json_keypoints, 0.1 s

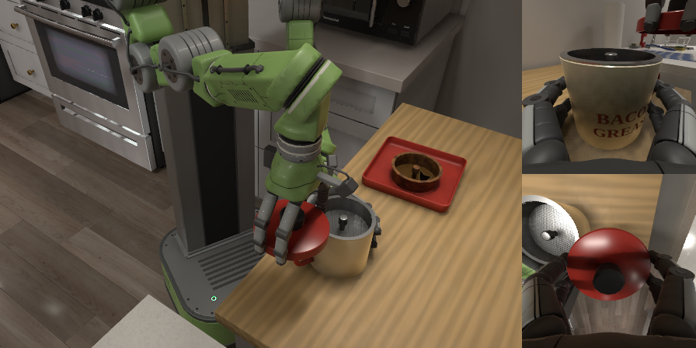R 588 -132 144, 0 -1 -100, 47 -88 1, 107, tips 18 -62 147, 18 61 147, -18 62 147, -18 -62 147. L 574 -18 48, 92 -39 -5, -39 -92 0, 113, tips 18 65 146, 18 -64 147, -18 -63 146, -18 63 147. Base. Camera 1003 -410 662, -68 36 -64, 47 88 0
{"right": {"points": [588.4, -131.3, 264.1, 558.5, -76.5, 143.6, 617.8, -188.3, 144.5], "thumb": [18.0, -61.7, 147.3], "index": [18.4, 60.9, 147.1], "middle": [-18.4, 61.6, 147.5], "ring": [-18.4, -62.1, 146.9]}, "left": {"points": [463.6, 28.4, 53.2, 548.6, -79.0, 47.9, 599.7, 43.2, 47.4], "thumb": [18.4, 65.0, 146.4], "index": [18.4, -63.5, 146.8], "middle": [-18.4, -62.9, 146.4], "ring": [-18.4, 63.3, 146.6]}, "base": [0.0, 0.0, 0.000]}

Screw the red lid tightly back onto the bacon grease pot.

{"right": {"points": [584.2, -79.5, 263.3, 551.7, -34.6, 143.2, 617.0, -124.7, 143.5], "thumb": [15.7, -25.8, 146.4], "index": [23.4, 0.9, 139.1], "middle": [-13.4, 6.6, 141.5], "ring": [-13.4, -2.0, 139.9]}, "left": {"points": [463.8, 28.3, 52.8, 549.9, -76.4, 47.4, 598.8, 40.2, 47.0], "thumb": [18.4, 62.8, 146.5], "index": [18.4, -59.5, 146.8], "middle": [-18.4, -57.9, 146.4], "ring": [-18.4, 58.3, 146.5]}, "base": [0.0, 0.1, 0.000]}
